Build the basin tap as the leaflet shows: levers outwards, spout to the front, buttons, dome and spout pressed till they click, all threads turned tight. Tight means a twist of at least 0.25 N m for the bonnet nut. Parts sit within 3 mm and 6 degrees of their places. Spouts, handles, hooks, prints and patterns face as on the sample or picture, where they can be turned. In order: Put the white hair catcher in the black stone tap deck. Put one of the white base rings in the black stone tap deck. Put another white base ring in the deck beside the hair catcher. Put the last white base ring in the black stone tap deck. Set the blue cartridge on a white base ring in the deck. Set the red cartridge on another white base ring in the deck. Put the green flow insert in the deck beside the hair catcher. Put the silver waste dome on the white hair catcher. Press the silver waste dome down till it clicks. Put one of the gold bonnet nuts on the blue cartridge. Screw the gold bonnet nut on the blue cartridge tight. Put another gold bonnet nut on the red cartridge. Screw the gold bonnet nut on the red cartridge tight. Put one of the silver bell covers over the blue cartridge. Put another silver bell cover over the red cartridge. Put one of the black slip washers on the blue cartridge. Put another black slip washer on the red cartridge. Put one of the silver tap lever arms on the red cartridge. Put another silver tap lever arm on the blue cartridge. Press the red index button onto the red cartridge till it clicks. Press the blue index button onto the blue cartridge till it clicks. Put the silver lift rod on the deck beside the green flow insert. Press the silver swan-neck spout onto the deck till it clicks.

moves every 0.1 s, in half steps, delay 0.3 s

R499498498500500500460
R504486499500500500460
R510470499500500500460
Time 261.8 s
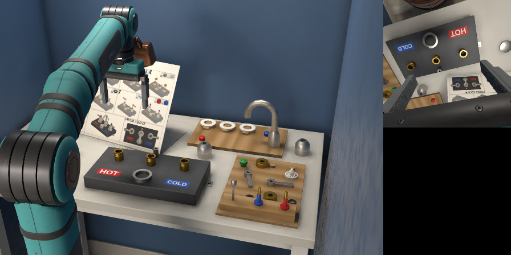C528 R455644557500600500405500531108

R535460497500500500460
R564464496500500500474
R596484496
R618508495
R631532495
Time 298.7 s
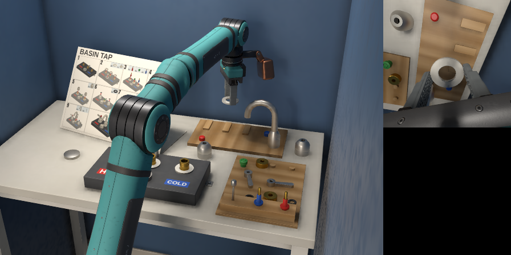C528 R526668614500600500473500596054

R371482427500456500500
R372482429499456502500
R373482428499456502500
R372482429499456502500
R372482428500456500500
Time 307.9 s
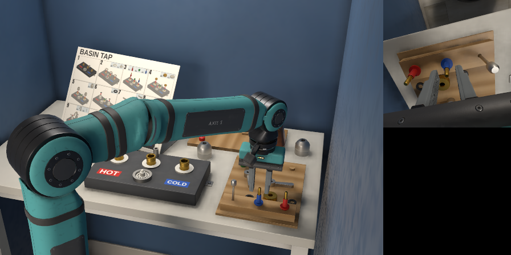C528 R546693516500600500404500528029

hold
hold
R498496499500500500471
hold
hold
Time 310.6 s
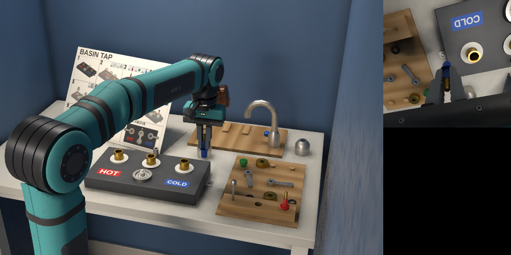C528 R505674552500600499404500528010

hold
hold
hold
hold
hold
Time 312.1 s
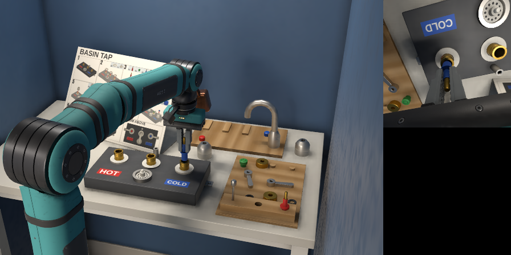C528 R496682555499600499404499528010

R499534498
R499530498
R499526498
R499524498
R499524498
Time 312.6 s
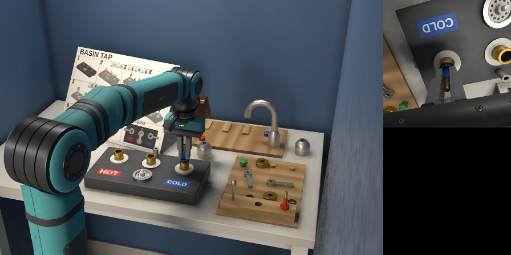C528 R496687555499600500404499528010

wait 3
R499518498
R499510498
R499502498
R499496498
R499494498
hold
hold
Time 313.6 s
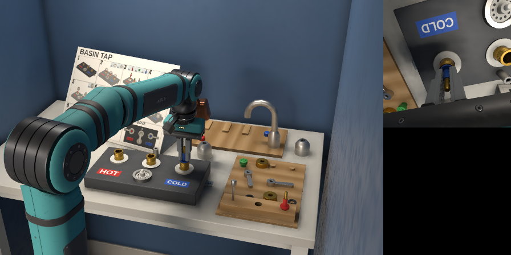C528 R496688555499600500404500528010

hold
R499494498500500500511
hold
hold
hold
R499488498
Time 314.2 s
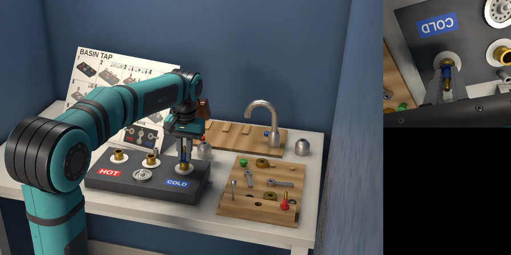C528 R496687555499600499404499528021

R499468498
R499438498
R499410498
R507402494
R520410484
R547432468
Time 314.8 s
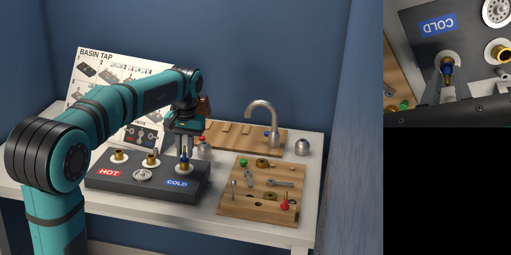C528 R496682555499600499404499528021

R574458447
R599480432500500500507
R613496422
R619506420
R618514418
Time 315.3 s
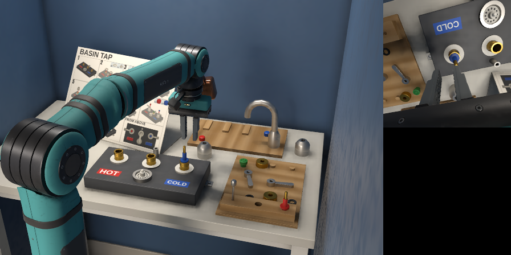C528 R503668550499600499404499528025

R618516418501500498500
R618518418
R620520418
R620522417
R618524420
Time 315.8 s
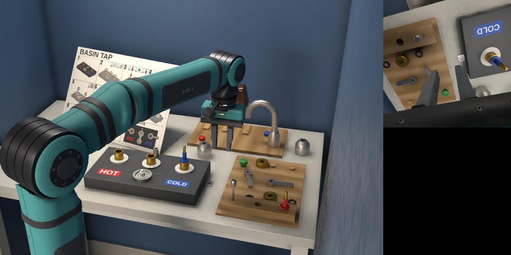C528 R526670535499600500404499528028

R616526420
R609528425
R597532432
R578536446
R553536462
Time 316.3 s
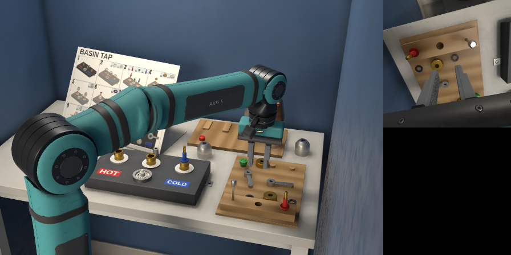C528 R552675518499600501404499528028

R533530476
hold
hold
R499500498499500498500
hold
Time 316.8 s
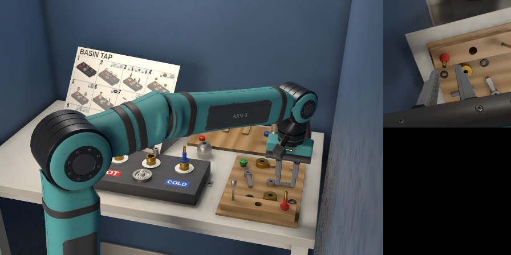C528 R563681511499600500404499528028

hold
hold
hold
R496498499
hold
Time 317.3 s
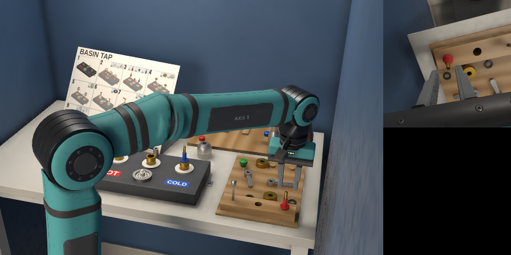C528 R563682511500600500404500528028

hold
R494518500
R494538500
R494562500
R498570499
R498566499
R498550499
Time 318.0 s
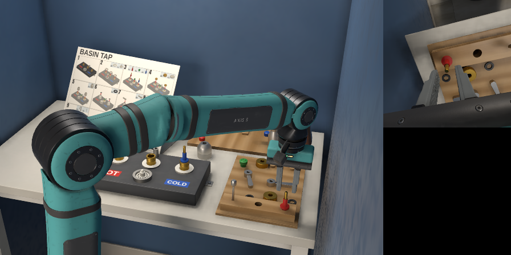C528 R563687511500600500404500528028

R498530499
hold
hold
hold
R498498499500500500472
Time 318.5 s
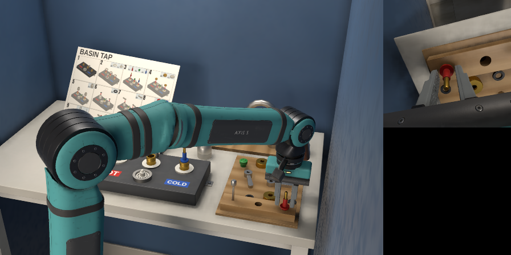C528 R563697511500600500404500528028

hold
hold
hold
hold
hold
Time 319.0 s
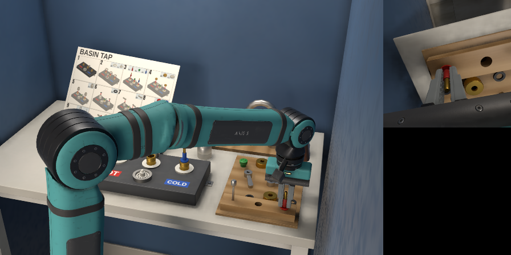C528 R563697511500600500404500528010

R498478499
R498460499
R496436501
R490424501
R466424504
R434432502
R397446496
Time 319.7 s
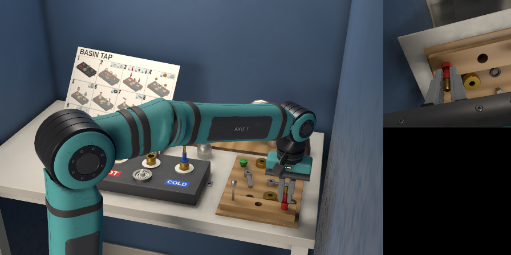C528 R562689511500600500404500528011

R373460487
R361472480
R358480478
R356486485
R354488492
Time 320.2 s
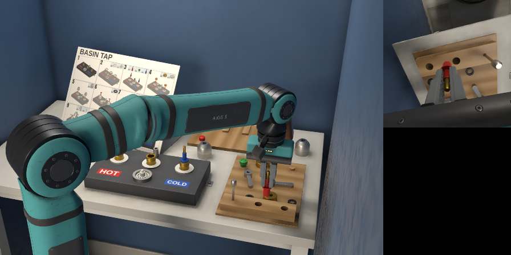C528 R542679510500600500404500528010

R351488501
R351490510
R352490522
R355490531
R356490543
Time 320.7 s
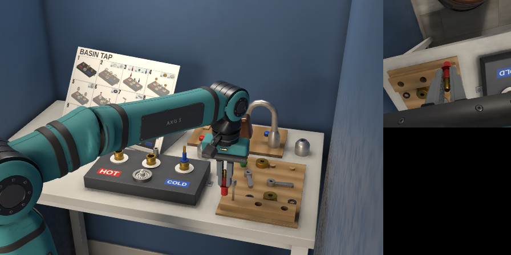C528 R516677509500600500404501528010

R361488553
R367488565
R373490578
R380490591
R387490599
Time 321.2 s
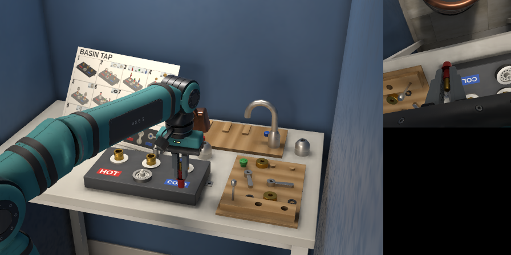C528 R489676517501600500404501528010

R393490606
R401490612
R409492618
R418494621
R426496625
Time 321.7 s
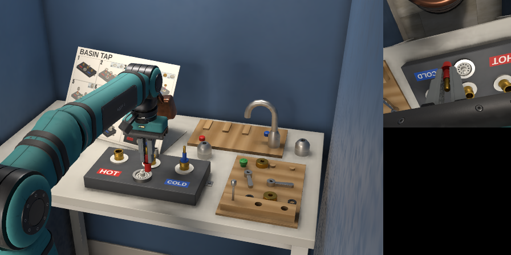C528 R465674538501600500404501528010

R430500626501500502500
R436506616
R439512599
R449520571
R461522545
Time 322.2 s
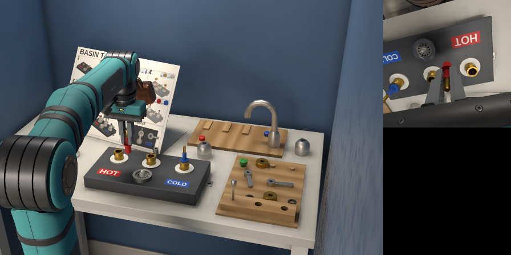C528 R452674560500600499404500528010

R477518521
R488510510
hold
hold
hold
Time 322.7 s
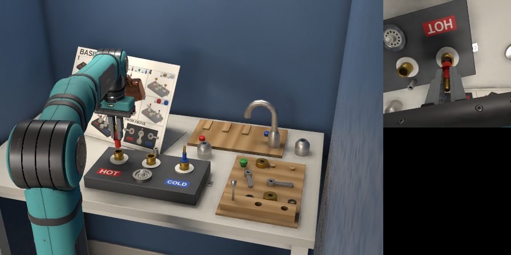C528 R445678570500600500404500528010

hold
hold
R501498498
R503498497
hold
R503498495
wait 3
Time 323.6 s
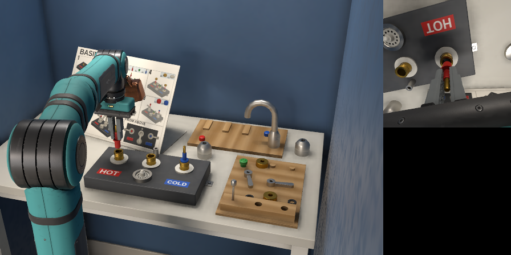C528 R445678570500600500404500528010

hold
R502508499
R502518499
R502526499
R499528498
R499534498
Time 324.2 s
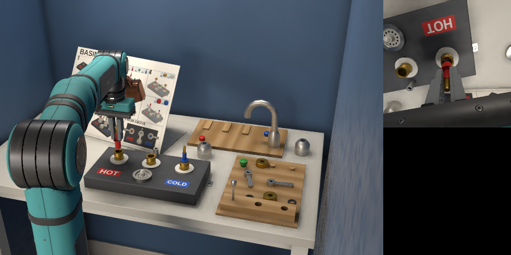C528 R445680570500600500404500528010

R499538498
R499536498
R501534498
R501528498
R501526498
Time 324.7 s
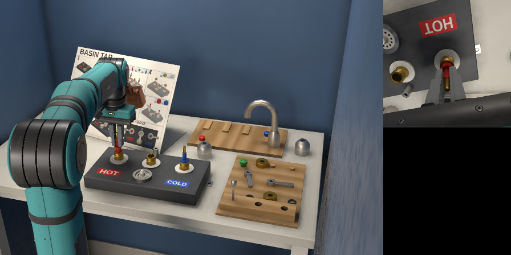C528 R445685570500600500404500528010

R499524498
R499524498
R499526498
hold
hold
hold
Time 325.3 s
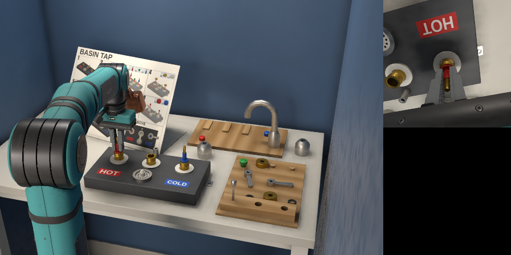C528 R445688570500600500404500528010

R501516498
R501508498
R501500498
R501494498
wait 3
R501494498500500500511
hold
hold
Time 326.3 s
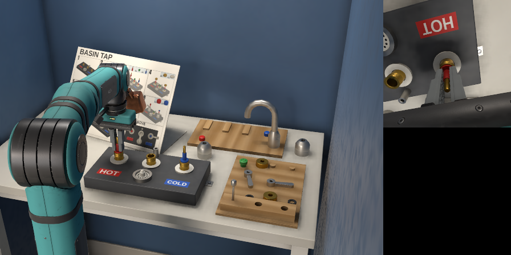C528 R445688570499600500404500528010

hold
R499494498
R499478498
R499454498
R499422498
R501400498
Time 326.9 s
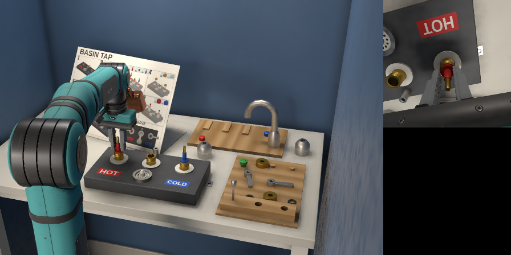C528 R445687570499600500404500528021

R510400499500502500500
R525414499500504500500
R558446500500510500500
R590472501500516500520
R619498499500520500500
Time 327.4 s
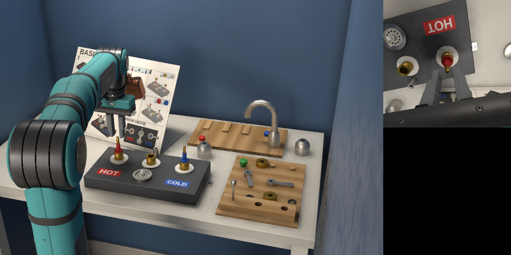C528 R446672570499600500404500528021

R633514500500524500500
R638524499502526499500
R639530498501530497500
R640534499501532497500
R640536500499532498500
